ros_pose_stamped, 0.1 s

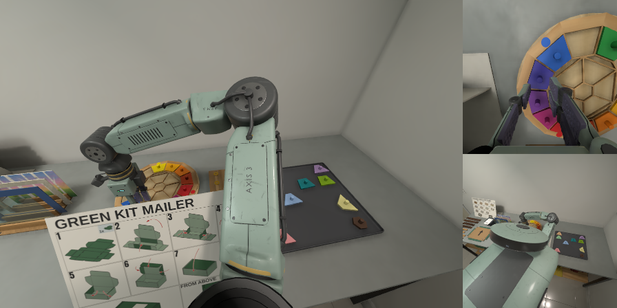R 519 355 868, 1 0 -100, 96 28 1, 34. Base. Camera 240 11 1348, 76 9 -64, 12 -99 0
pose: {position: {x: 0.5186, y: 0.3550, z: 0.8679}, orientation: {x: 0.601, y: 0.799, z: 0.004, w: 0.002}}
gripper: {position: 0.0336}
base: {forward: 0.0000, left: 0.0000, turn_left: 0.000}

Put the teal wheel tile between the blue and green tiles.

pose: {position: {x: 0.5345, y: 0.3086, z: 0.8819}, orientation: {x: 0.628, y: 0.778, z: 0.001, w: -0.001}}
base: {forward: -0.0001, left: 0.0001, turn_left: 0.000}
